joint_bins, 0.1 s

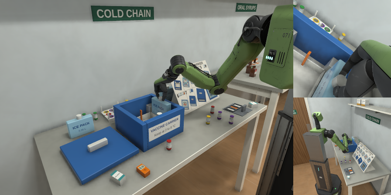R joints 5 33 125 -112 60, 428 -364 169, -1 -2 -100, 53 -85 1, 11, tips 15 28 124, 15 63 125, 7 45 63, -10 43 55. Torso joints 761. Base. Camera 589 521 548, -9 -92 -39, -99 11 -4

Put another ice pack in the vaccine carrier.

128 128 128 128 128 0 128 128 128 128 128 128 128 128 128 128 128 128 121 128 128 128
